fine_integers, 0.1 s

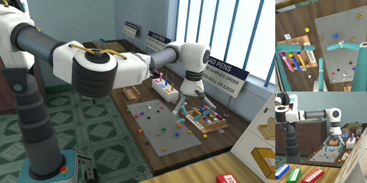R 671 -297 23, 1 0 -100, -83 56 -1, 43, tips 0 -28 167, 24 14 167, -24 14 167. Base. Camera 332 -883 506, 19 87 -46, 98 -22 0
67107,-29745,2250,-14624,27732,-45,4262,0,-2778,16734,2360,1385,16713,-2422,1401,16730,0,0,0

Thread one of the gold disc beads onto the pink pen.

67061,-32339,495,-14776,27661,-197,4272,0,-2778,16745,2371,1384,16704,-2358,1381,16716,6,4,0
